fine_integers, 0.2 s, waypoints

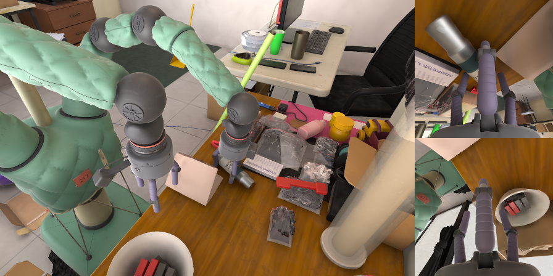R 582 -68 144, -5 2 -100, 99 13 -5, 74. L 641 173 19, -12 5 -99, -35 -94 0, 72. Camera 846 -292 582, -39 65 -65, 85 52 0
58244,-6827,14397,-20370,-23225,270,7416,64106,17292,1920,-30578,5559,1952,7190

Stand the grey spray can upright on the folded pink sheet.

58289,-6886,14443,-20372,-23224,275,7419,65335,16641,1845,-30587,5556,1924,7191
